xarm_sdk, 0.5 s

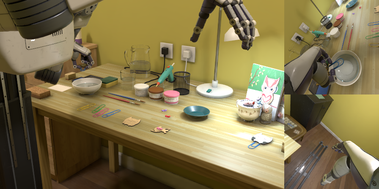R 628 16 430, 0 0 -100, 100 0 0, 96, tips 15 -12 123, 21 106 124, 4 106 125, -13 107 122, -28 104 102. L -194 528 117, 2 1 -100, -82 -58 -2, 10, tips 16 -28 107, 18 -60 109, 6 -45 63, -10 -43 56, -22 -42 51. Base. Camera 844 -687 573, -47 81 -35, 86 50 0
right.set_servo_cartesian([627.6, 16.3, 430.4, -180.0, 0.0, 90.0])
right.set_gripper_position(850)
right.move_thumb(14.9, -12.0, 123.1)
right.move_index(21.1, 105.6, 124.2)
right.move_middle(3.9, 106.3, 125.3)
right.move_ring(-12.6, 106.7, 121.6)
right.move_little(-28.1, 104.4, 102.2)
left.set_servo_cartesian([-193.8, 528.1, 116.6, -179.0, -0.2, -54.7])
left.set_gripper_position(87)
left.move_thumb(16.1, -27.7, 107.2)
left.move_index(17.9, -60.1, 108.5)
left.move_middle(6.5, -44.8, 62.7)
left.move_ring(-10.4, -42.9, 55.9)
left.move_little(-22.0, -42.0, 51.1)
base.move(0.0, 0.0, 0.0)

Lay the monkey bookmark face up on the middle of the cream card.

right.set_servo_cartesian([627.3, 16.2, 430.6, -180.0, 0.0, 90.0])
left.set_servo_cartesian([-302.1, 513.3, 72.9, -179.6, -0.3, -34.5])
left.set_gripper_position(0)
left.move_thumb(14.9, -30.1, 105.2)
left.move_index(19.3, -53.5, 105.1)
left.move_middle(6.5, -44.8, 62.6)
left.move_ring(-10.6, -43.2, 55.6)
left.move_little(-21.6, -42.0, 51.2)
base.move(-0.2, 0.1, 0.0)
